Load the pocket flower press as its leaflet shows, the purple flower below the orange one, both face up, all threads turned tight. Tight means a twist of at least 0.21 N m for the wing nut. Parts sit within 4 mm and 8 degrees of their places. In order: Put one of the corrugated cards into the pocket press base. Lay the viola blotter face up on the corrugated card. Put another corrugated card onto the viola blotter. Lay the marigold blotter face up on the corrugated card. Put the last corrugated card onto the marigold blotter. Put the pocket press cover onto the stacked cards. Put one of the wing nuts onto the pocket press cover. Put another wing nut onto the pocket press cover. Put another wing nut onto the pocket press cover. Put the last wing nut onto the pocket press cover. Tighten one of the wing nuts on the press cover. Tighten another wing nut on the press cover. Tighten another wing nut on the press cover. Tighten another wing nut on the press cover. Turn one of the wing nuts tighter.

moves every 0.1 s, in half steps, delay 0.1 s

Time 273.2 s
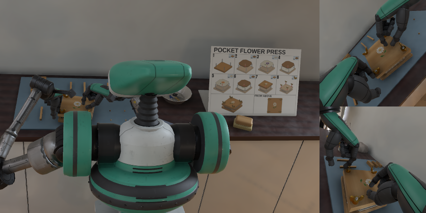C536 R461776613451587502429458556000t515537624i516558625m506544575r490540566l478539559e548788545 L433775595500600500487500401015t515475625i515434625m507456575r490460566l479461560e402767503

Li499493501
hold
Rt497482503 Li499494500
Li499494500
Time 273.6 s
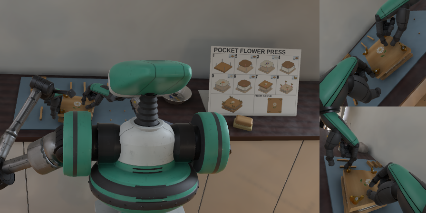C536 R461776613451587502429458556000t515537624i516558625m506544575r490540566l478539559e548788545 L433775595500600500487500401016t515475625i515431625m507456575r490460566l479461560e402767503

hold
hold
hold
hold
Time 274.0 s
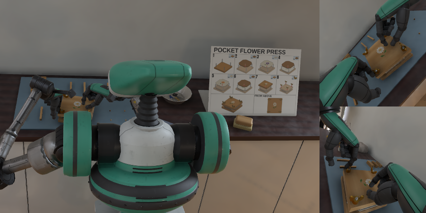C536 R461776613451587502429458556000t515537624i516558625m506544575r490540566l478539559e548788545 L433775595500600500487500401017t515476625i515430625m507456575r490460566l479461560e402767503

Li499496501
L500504508i499497501
L499504512
L500504516i500497500
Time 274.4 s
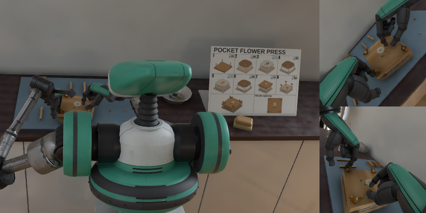C536 R461776613451587502429458556000t515537624i516558625m506544575r490540566l478539559e548788545 L433775596500600500487500401017t515476625i514430626m507457575r490460566l479461560e402767504

L502502515
Rt497481502 L505502514i500498500
L508502510
L508502508i500499500
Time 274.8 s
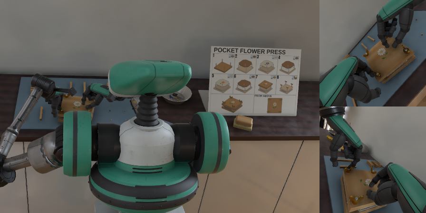C536 R461776613451587502429459556000t515536624i516558625m506544575r490540566l478539559e548788545 L433775599500600500488500401017t515476625i514430626m507457575r490460566l479461560e402767506

Rt497482503 L511502507
R499520502 L511502505
L514502504i501499500
L514502502i501500500
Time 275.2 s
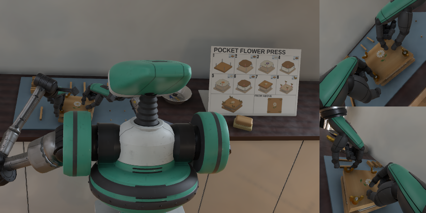C536 R461776613451587502429459556000t515536623i516558625m506544575r490540566l478539559e548788545 L435775599500600500488500401017t515476625i514429625m507457575r490460566l479461560e403767507

Rt496483503 L513500499
L511500497i501502500
L512502495
L512502493i501504500
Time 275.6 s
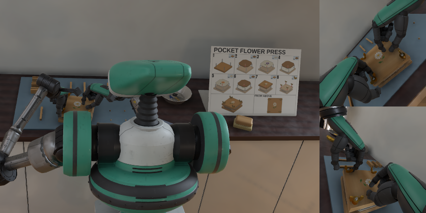C536 R461776613451587502429459556000t515536623i516558625m506544575r490540566l478539559e548788545 L438775599500600500488500401018t515476625i515428626m507457575r490460566l479461560e403767508

Rt496484503 L510502492
L508502492i501506499
Rt496484504 L507502489
L505502489i501507499
